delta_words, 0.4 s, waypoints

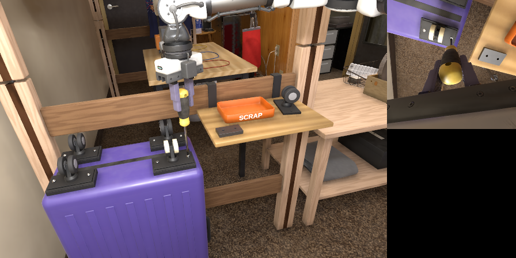R -43 251 592, 1 100 0, 75 0 66, 31. Base. Camera 1101, -3 48 87, 100 7 0

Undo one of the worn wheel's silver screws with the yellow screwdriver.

R right 2 down 2 away 4 tipnear 1 ccw 52 close 8
